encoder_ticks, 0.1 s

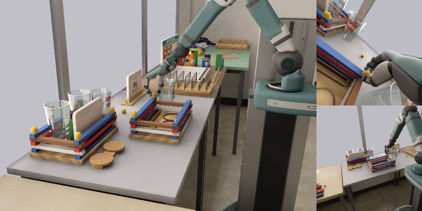R joints 92 28 116 -1 0, 61 -547 905, 0 -1 -100, -3 -100 1, 14, tips 15 33 124, 24 62 125, 7 62 124. Torso joints 608. Base. Camera 1359 -103 1312, -90 -29 -32, -31 95 1
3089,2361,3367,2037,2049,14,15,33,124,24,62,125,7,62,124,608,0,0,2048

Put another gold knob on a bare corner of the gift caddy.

3089,2362,3366,2037,2049,13,15,32,124,24,63,125,7,63,124,608,0,0,2048
